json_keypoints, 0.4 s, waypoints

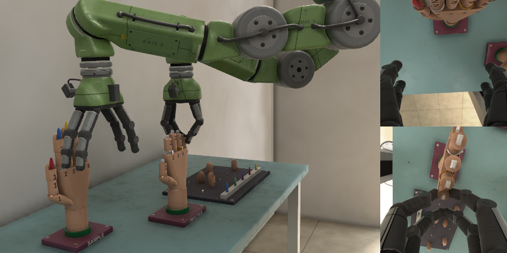R 423 164 988, -1 0 -100, 94 33 -1, 11, tips 18 -13 146, 18 14 145, -18 4 145, -18 -5 145. L 424 448 1007, 0 0 -100, 0 -100 0, 126, tips 18 74 147, 18 -74 147, -18 -74 147, -18 74 147. Base. Camera -144 1014 1185, 53 -83 -16, -84 -54 -3
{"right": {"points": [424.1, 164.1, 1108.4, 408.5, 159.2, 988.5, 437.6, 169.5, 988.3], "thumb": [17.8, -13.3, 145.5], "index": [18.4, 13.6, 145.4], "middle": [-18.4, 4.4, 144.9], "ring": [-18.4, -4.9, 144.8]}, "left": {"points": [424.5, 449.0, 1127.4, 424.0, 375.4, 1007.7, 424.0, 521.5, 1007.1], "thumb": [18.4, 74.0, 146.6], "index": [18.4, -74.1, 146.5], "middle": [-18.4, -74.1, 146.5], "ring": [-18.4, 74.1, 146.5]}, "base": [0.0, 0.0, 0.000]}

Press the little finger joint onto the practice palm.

{"right": {"points": [423.8, 163.6, 1108.7, 407.1, 158.6, 988.8, 438.1, 169.5, 988.5], "thumb": [17.8, -14.3, 145.5], "index": [18.4, 14.8, 145.5], "middle": [-18.4, 9.9, 145.8], "ring": [-18.4, -10.4, 145.6]}, "left": {"points": [424.4, 448.9, 1127.1, 423.9, 375.4, 1007.5, 423.9, 521.5, 1006.8]}, "base": [-0.1, 0.1, 0.000]}
